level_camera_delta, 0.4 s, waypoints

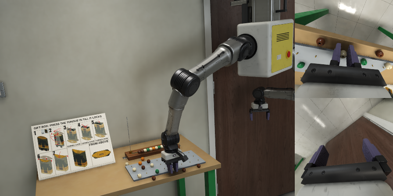R 692 653 1823, 0 100 0, -99 0 14, 94. L 66 716 1335, 0 100 0, -91 0 -41, 19. Base. Camera 1503, -2 24 97, 100 9 0

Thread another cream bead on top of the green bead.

R500500500 L504433537500492500496 B500500500
